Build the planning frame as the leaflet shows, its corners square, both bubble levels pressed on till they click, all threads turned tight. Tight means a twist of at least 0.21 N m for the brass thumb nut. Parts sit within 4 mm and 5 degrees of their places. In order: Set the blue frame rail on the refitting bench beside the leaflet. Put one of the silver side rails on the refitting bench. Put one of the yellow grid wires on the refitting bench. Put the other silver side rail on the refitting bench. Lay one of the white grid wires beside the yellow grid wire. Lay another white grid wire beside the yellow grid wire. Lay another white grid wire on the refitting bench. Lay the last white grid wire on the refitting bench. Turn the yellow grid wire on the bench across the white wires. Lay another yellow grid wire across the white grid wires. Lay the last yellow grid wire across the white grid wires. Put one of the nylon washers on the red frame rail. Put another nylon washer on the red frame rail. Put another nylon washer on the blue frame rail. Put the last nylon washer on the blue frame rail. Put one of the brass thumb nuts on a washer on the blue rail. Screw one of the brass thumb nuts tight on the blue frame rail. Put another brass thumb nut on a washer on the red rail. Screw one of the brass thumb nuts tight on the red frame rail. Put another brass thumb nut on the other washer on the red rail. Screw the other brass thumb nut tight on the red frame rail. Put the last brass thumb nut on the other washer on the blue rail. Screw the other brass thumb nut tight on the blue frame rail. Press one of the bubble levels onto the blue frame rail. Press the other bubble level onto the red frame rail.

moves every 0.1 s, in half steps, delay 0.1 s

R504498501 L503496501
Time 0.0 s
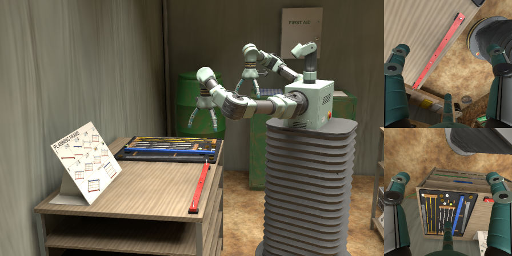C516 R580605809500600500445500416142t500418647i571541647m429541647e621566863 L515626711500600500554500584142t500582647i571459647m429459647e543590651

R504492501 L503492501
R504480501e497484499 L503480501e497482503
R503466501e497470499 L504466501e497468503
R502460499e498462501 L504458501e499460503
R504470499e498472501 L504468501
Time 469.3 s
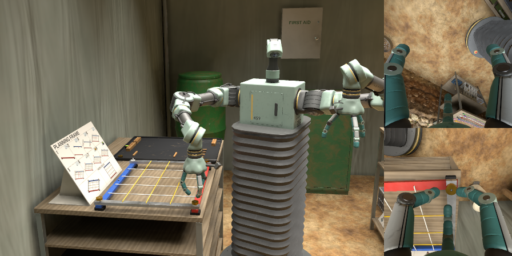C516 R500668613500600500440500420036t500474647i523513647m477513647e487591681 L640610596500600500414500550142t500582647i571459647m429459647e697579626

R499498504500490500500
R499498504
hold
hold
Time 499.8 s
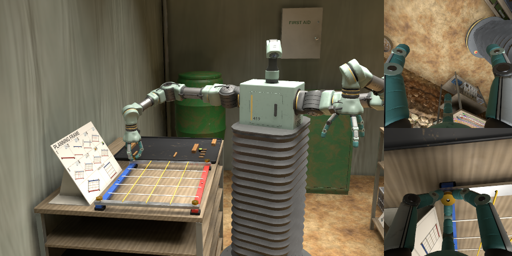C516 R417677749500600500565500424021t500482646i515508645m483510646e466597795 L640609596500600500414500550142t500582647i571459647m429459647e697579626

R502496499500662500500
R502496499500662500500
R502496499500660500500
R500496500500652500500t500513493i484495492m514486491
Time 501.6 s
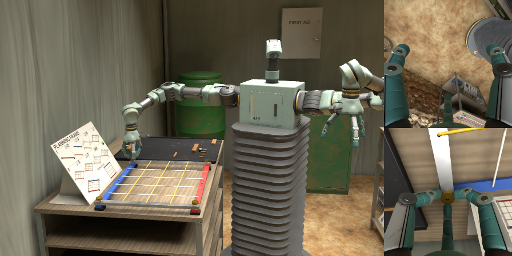C516 R417676748500600499435500424029t500477645i519511645m479511646e466596795 L640609596500600500414500550142t500582647i571459647m429459647e697579626

R503498501501342502500t500498501i503502501m499502500
R503498503500340500500t500498501i503502501
R501496502500338500500m499501500
R501496502500338500500
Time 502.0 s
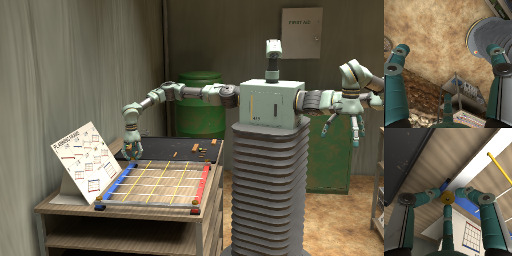C516 R417676749500600500516500401034t500475646i522512646m478513646e466596795 L640609596500600500414500550142t500582647i571459647m429459647e697579626

R501498502500338500500
R501498502500340500500
R501498502500340500500
R501498502498340501500
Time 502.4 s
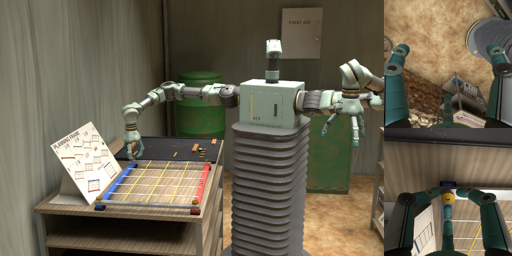C516 R417676749501600501592500460036t500474647i522513646m477513646e466596794 L640609596500600500414500550142t500582647i571459647m429459647e697579626

R501498502498338501500
R501498502498338501500
R500496500501338502500
R502498499501340502500
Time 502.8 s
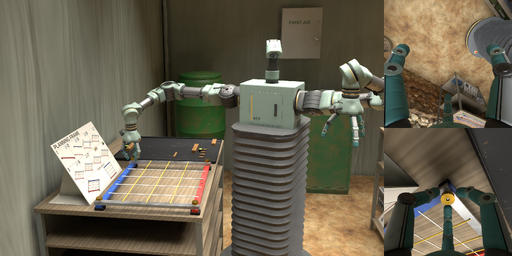C516 R417676749500600500593500537036t500474647i522513646m477513646e466596794 L640609596500600500414500550142t500582647i571459647m429459647e697579626

R502498499500340500500
R502498499500340500500
R502498499500338500500
R502498499500338500500
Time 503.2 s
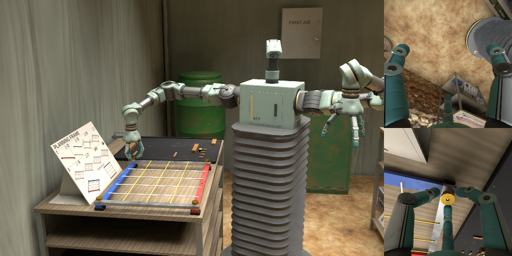C516 R417677749500600500519500598036t500474647i522513646m477513646e466595794 L640609596500600500414500550142t500582647i571459647m429459647e697579626

R502498499500338500500e500508500 Le499500498
R502496499500340500500t500505500i497498500m503499500
R502496499500340500500i496498500m504498500
R503498501500340500500t500506500i496498500
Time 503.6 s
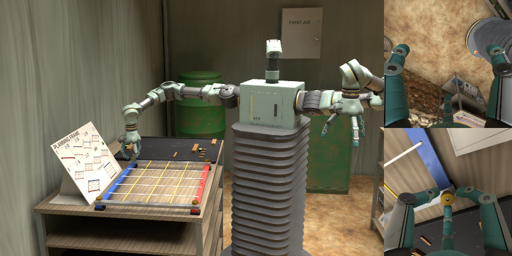C516 R417677748500600500444500583035t500475647i522513646m478513646e466596794 L640609596500600500414500550142t500582647i571459647m429459647e697579626

R504498501500338500500t500505500i496498500m504498500
R504498501500346500500i496498500m504498500
R503498501500388500500t500500499i496498500m504498500
R501498502500446500500t500505498i496498498m505498498
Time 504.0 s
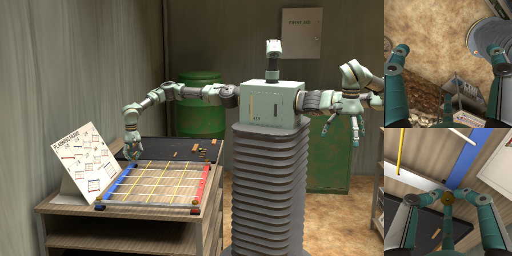C516 R417677748500600500400500499024t500481647i517510647m481510647e466596794 L640609596500600500414500550142t500582647i571459647m429459647e697579626

R501498502500526500500t500511495i490494494m512494494
R501498502500592500500t500517493i484490490m518491490
R501496502500636500500t500512495i489494494m512493493
R499496503500654500500m511492494
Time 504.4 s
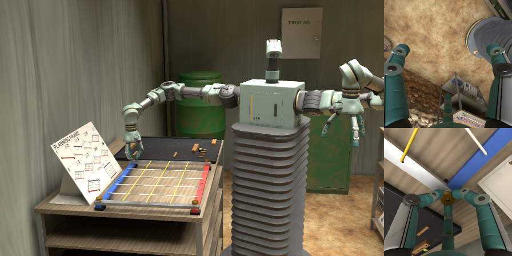C516 R417677748500600500400500503021t500482647i516508646m484511646e466596794 L640609596500600500414500550142t500582647i571459647m429459647e697579626

R499496503500658500500t500512494i486495493m513490493
R499496503500660500500t500514494i484494492m514489492
R501496502501660502500t500515493i482493491m516488490
R501496502501662502500
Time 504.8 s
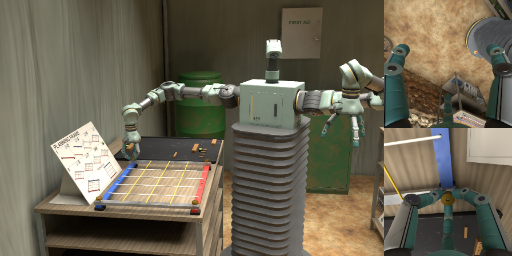C516 R417677748501600500437500577021t500482646i516508646m483510646e466596794 L640609596500600500414500550142t500582647i571459647m429459647e697579626

R501496504501662502500i483493491
R501496504500662500500
R503496503500660500500
R503496503500660500500
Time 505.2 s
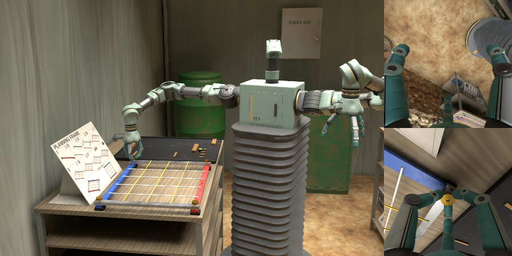C516 R417677749500600500521500598020t500482646i515508645m483510646e466596794 L640609596500600500414500550142t500582647i571459647m429459647e697579626

R503496503500660500500
R503496503500662500500
R504496501500662500500e500508500 Le499500498
R504496501500662500500
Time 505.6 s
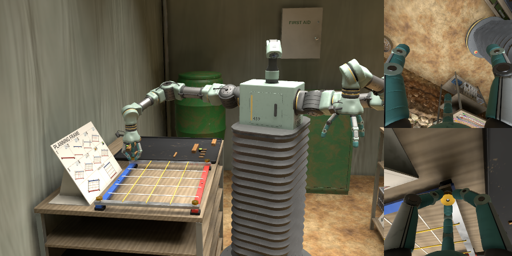C516 R417677749500600500589500546020t500482646i515508646m483510646e466595794 L640609596500600500414500550142t500582647i571459647m429459647e697579626

R504496501500660500500
R504496501500660500500
R504496499500660500500
R504496499500662500500
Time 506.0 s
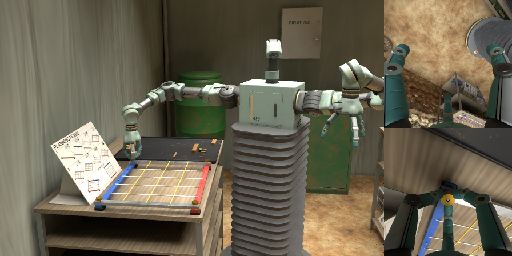C516 R417677749500600500591500459020t500483646i515508646m483510646e466596795 L640609597500600500414500550142t500582647i571459647m429459647e697579626

R504496499500662500500
R501496497500662500500
R501496497500660500500
R501496497500660500500i483494491m517487489
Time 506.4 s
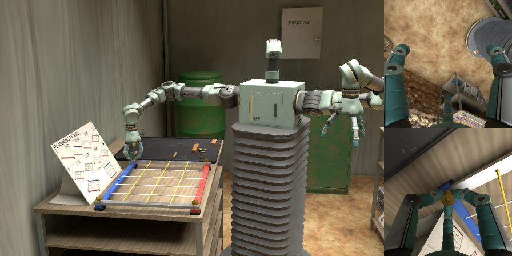C516 R417677749500600500525500403020t500482646i515508646m483510646e466596795 L640609596500600500414500550142t500582647i571459647m429459647e697579626

R499496498500660500500
R499496498500654500500
R500496500500612500500
R500496500498564501500
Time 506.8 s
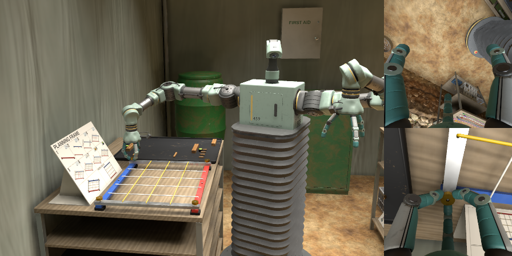C516 R417677748501600500441501419020t500482646i515508646m483510646e466596794 L640609596500600500414500550142t500582647i571459647m429459647e697579626

hold
hold
hold
hold
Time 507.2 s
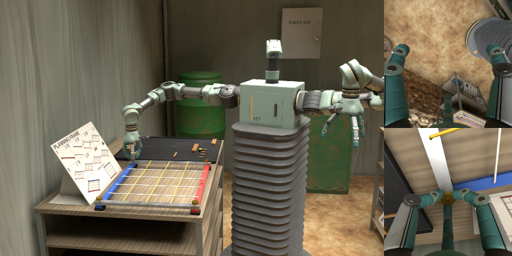C516 R417677748500600500421500438020t500482646i515509645m483510646e466596794 L640609596500600500414500550142t500582647i571459647m429459647e697579626

Rt500508496i491497496m509494495
R500494500t500500501i499500500m501500500
Rt500499500i501501500m499501500
R501492502500492500500t500498500i502501500m498501500
R501494502500454500500t500497499i503502500m497502500
R501496504500408500500t500494499i505503500m495503500
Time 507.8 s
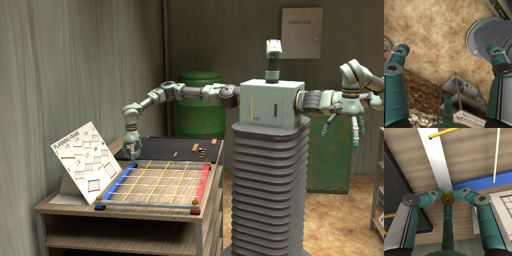C516 R417677748500600499422500438025t500479647i517509646m481511646e466596794 L640609596500600500414500550142t500582647i571459647m429459647e697579626

R501498504500372500500t500494499m497502500
R503498503500356500500t500496500i503502500
R503498503501352502500t500499500
R503496501501350502500i501501500
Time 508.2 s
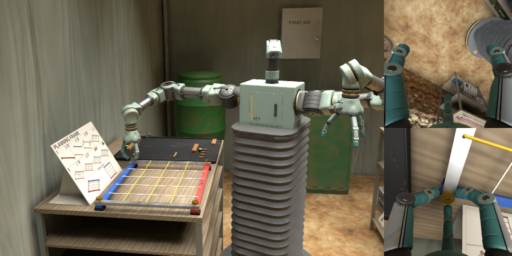C516 R417676749501600500468500405036t500473646i521512646m477513646e466596794 L640609596500600500414500550142t500582647i571459647m429459647e697579626

R501496502501350502500
R501496502500350500500
R501498502500352500500
R501498502500352500500
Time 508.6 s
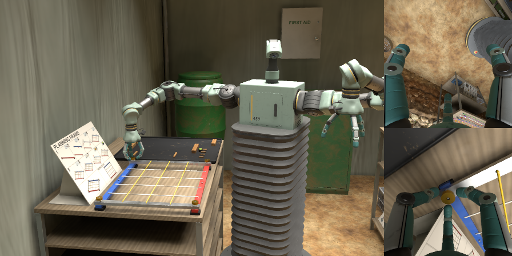C516 R417676749500600500549500413037t500473646i522513646m477513646e466595794 L640609596500600500414500550142t500582647i571459647m429459647e697579626

R501498502500352500500
R501498502500350500500
R501498502500350500500
R503498501500350500500
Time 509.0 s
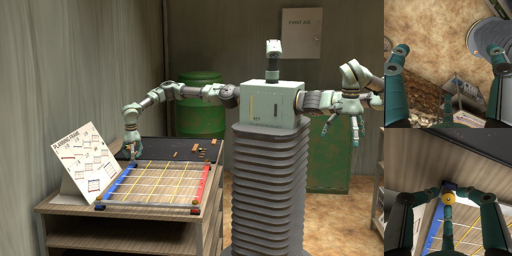C516 R417677749500600500599500487037t500473646i522513646m477513646e466595794 L640609596500600500414500550142t500582647i571459647m429459647e697579626

R503498501500350500500
R502498499500350500500
R500498500500350500500
R500498500500350500500
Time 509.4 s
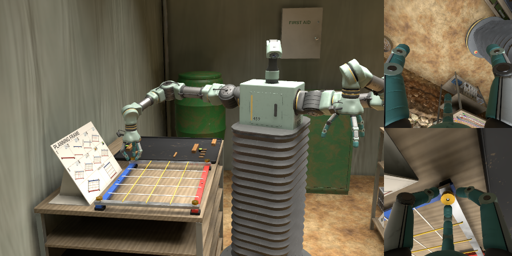C516 R417677749500600500583500556037t500473646i522513646m477513646e466595794 L640609596500600500414500550142t500582647i571459647m429459647e697579626

R500496500498350501500
R502496499498350501500
R503498501498350501500
R504498499500350500500
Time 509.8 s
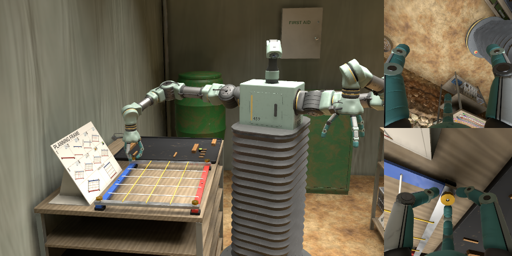C516 R417677749500600500514500599037t500473646i522513646m477513646e466595794 L640609596500600500414500550142t500582647i571459647m429459647e697579626

R502498499500352500500
R504498499500352500500t500504500i497499500m503498500e497508499
R503498501500352500500t500510500i492496500m504498500
R504498501500350500500t500505500i497498500
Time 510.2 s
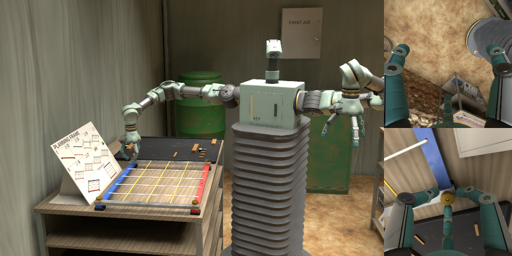C516 R417677748500600500437500578035t500474646i522513646m478513646e466595794 L640609596500600500414500550142t500582647i571459647m429459647e697579626

R503496503500350500500t500505500i497498500m504498500
R503496501500358500500t500499500i497498500m504498500
R503496501498396501500m504498500
R503498501498450501500t500505498i497498498m504498498
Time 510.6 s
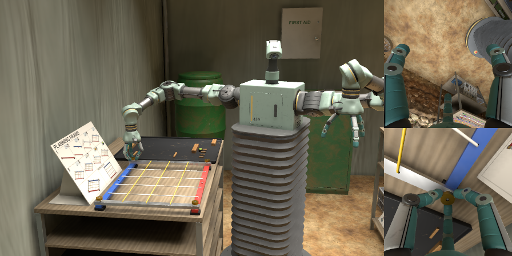C516 R417677748500600500400500506025t500480647i517510646m482510647e466595794 L640609596500600500414500550142t500582647i571459647m429459647e697579626

R503498501500526500500t500511496i492495496m510496495
R500498500500592500500t500512495i491494494m511495494
R500496500500636500500t500511495i489492494m512494494
R498496501500654500500t500512495i488493493m512493493
